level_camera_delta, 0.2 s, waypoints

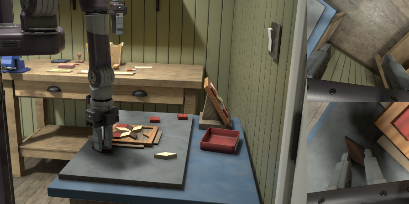R -153 447 1088, 0 100 0, 72 0 70, 26. L -166 145 1720, 0 100 0, -32 -1 95, 94. Base. Camera 488, 0 27 96, 100 -1 0

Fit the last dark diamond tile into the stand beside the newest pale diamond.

R500485500500501500497 L500500500500500500500 B500500500
